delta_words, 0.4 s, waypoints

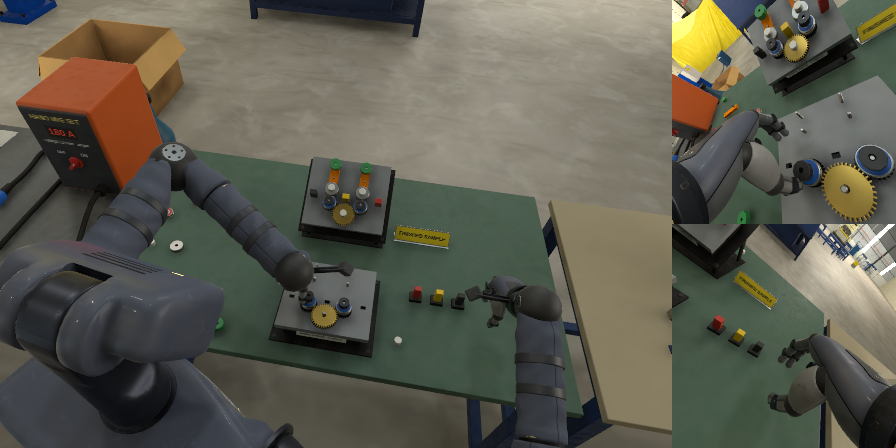R 377 805 481, 0 100 0, 21 0 98, 48, tips 15 15 124, 24 78 126, 6 78 125, -10 40 65, -21 39 59. L -49 833 559, 0 100 0, 10 0 -99, 65, tips 14 -4 124, 24 -84 125, 6 -84 125, -10 -40 66, -22 -39 60. Base. Camera 938, 3 74 67, 100 -4 0

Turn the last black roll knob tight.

R right 0 open 1t500499500i499500499m500500500r500500500l500500500 L right 21 away 21 tipaway 0 close 8t501493500i500500500r500500499l500500500 B500500500
